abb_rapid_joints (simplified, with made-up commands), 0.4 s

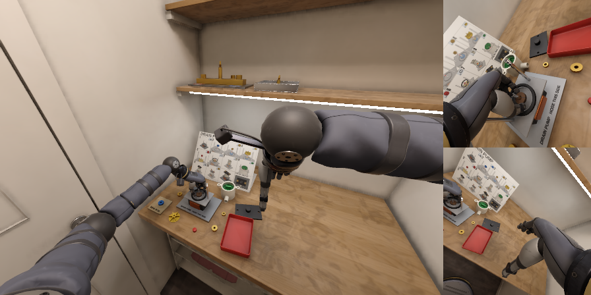R joints 116 15 -84 111 81 -96 95, 439 35 383, 0 0 -100, 100 0 0, 96, tips 15 -12 123, 21 106 124, 4 106 125, -13 107 122, -28 104 102. L joints 41 47 -30 73 78 -69 -40, 608 353 85, 0 -1 -100, -71 70 0, 15, tips 15 -26 125, 15 -69 126, 6 -43 74, -10 -40 66, -21 -39 60. Torso joints 775. Base. Camera 134 34 654, 81 33 -48, 38 -93 0
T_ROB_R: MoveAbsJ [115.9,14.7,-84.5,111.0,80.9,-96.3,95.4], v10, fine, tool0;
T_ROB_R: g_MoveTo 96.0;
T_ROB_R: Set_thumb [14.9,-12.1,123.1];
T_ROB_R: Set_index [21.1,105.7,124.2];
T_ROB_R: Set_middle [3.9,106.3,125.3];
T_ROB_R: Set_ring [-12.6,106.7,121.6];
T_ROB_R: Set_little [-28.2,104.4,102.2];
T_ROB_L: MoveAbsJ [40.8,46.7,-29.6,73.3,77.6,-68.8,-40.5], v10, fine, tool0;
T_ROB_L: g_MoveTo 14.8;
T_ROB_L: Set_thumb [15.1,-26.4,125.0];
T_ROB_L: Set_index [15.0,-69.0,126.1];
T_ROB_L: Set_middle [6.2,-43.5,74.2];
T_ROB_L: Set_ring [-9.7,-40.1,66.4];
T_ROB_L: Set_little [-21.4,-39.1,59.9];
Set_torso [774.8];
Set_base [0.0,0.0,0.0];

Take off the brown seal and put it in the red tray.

T_ROB_R: MoveAbsJ [115.9,14.6,-84.5,110.9,80.9,-96.3,95.3], v10, fine, tool0;
T_ROB_R: Set_thumb [14.9,-12.0,123.1];
T_ROB_L: MoveAbsJ [40.6,46.6,-29.6,73.4,77.5,-68.6,-40.5], v10, fine, tool0;
T_ROB_L: g_MoveTo 0.0;
T_ROB_L: Set_thumb [15.9,-36.8,122.5];
T_ROB_L: Set_index [15.7,-59.4,123.8];
T_ROB_L: Set_middle [6.2,-43.5,71.2];
T_ROB_L: Set_ring [-9.7,-40.1,63.4];
T_ROB_L: Set_little [-21.4,-39.1,57.9];
